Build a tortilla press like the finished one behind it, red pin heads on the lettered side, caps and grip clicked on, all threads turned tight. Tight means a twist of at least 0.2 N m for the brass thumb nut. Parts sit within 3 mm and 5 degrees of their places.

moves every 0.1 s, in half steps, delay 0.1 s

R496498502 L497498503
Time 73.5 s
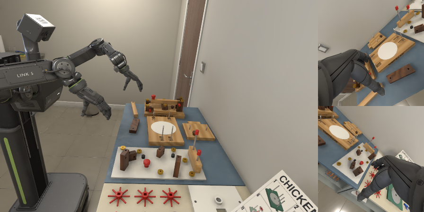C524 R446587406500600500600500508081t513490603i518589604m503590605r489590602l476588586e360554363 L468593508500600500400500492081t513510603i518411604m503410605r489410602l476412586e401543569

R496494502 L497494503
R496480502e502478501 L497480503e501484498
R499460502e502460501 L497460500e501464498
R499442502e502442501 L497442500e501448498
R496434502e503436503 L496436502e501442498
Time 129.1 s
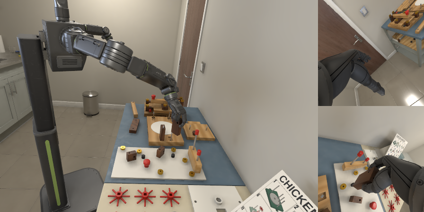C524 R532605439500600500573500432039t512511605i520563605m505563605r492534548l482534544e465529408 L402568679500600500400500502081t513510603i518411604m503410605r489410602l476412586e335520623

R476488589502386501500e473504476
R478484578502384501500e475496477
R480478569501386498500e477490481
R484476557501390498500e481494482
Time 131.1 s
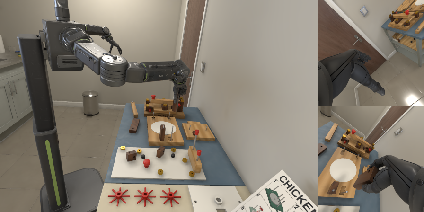C524 R531586466500600500526500597039t512511605i521563606m505563605r491536547l482535543e462542407 L402568680500600500400500502081t513510603i518411604m503410605r489410602l476412586e334520623

hold
hold
hold
hold
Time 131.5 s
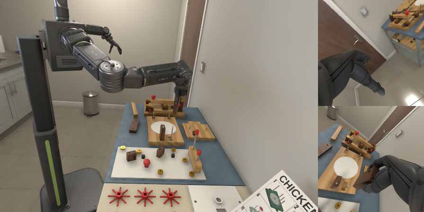C524 R531586461500600500522500598039t512511605i521563606m505563605r491536547l482535543e461547408 L402568679500600500400500503081t513510603i518411604m503410605r489410602l476412586e335520623

hold
Rt503517498i498491498
hold
hold
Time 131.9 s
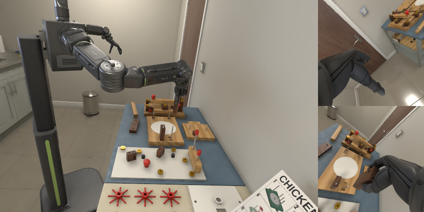C524 R531586462500600500522500598039t513511605i520563606m505563605r491536547l482535543e461547408 L402568679500600500400500502081t513510603i518411604m503410605r489410602l476412586e335520623

R497498497
hold
Rt500517497
hold
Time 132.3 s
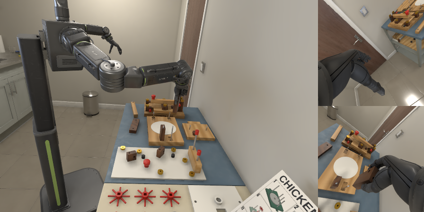C524 R531586462500600500522500598039t514511605i520563606m505562605r491536547l482535543e461547408 L402568679500600500400500502081t513510603i518411604m503410605r489410602l476412586e335520623

hold
R496510499500494500500
R496522502500486500500e507514514
R495540506500476500500e514516521
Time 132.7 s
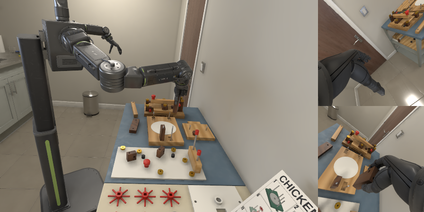C524 R531586462500600500520500598039t513511605i520563606m505563605r491536547l482535543e461547408 L402568679500600500400500502081t513510603i518411604m503410605r489410602l476412586e335520623

R495552509500466500500e520518529
R495560509500462500500e522522536
R494564508500462500500e524520537
R495564506500470500500e519516534
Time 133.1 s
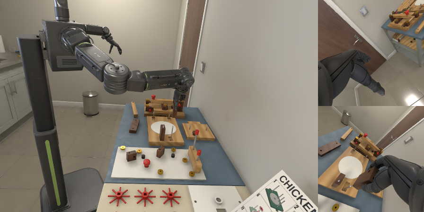C524 R531595463500600500502500600039t513511605i520563606m505563605r491536547l482535543e464550412 L402568679500600500400500502081t513510603i518411604m503410605r489410602l476412586e335520623

R495562503500478500500e514512527
R496550502e510508519
R497534500e507504511
R498518499
